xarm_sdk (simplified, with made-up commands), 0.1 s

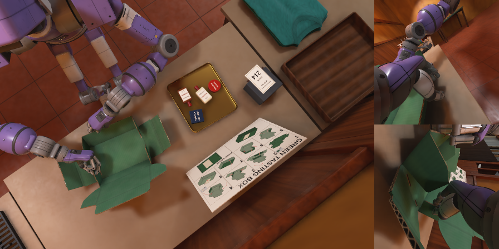R 573 -116 66, 84 0 -55, 0 100 0, 0, tips 15 39 123, 23 51 125, 6 51 124, -10 43 55. L 391 -26 45, 5 -22 -97, -22 95 -23, 39, tips 15 -19 124, 24 -75 125, 7 -73 125, -10 -40 66. Base. Camera 711 245 1179, -14 6 -99, 42 91 0
right.set_servo_cartesian([573.3, -115.6, 66.2, 179.6, 56.9, 179.8])
right.set_gripper_position(0)
right.move_thumb(14.5, 39.2, 123.4)
right.move_index(23.5, 50.7, 125.4)
right.move_middle(5.8, 50.5, 124.1)
right.move_ring(-9.9, 43.1, 55.3)
left.set_servo_cartesian([390.9, -26.0, 45.4, -166.7, -0.1, -167.2])
left.set_gripper_position(347)
left.move_thumb(15.5, -19.4, 124.3)
left.move_index(23.6, -74.5, 125.2)
left.move_middle(7.5, -72.5, 125.0)
left.move_ring(-9.9, -40.2, 66.3)
base.move(0.0, 0.0, 0.0)

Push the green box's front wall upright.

right.set_servo_cartesian([572.2, -116.4, 59.5, 179.9, 55.9, 179.9])
right.set_gripper_position(5)
right.move_thumb(23.5, 79.2, 98.4)
right.move_index(17.3, 29.1, 113.8)
right.move_middle(4.5, 33.5, 114.1)
right.move_ring(-9.9, 43.2, 55.3)
left.set_servo_cartesian([413.6, -25.4, 53.7, -167.0, -0.2, -166.8])
left.set_gripper_position(361)
left.move_thumb(15.3, -19.3, 124.3)
left.move_index(23.7, -74.7, 125.3)
left.move_middle(5.8, -75.0, 125.8)
left.move_ring(-10.0, -40.6, 66.2)
base.move(0.1, 0.0, 0.0)
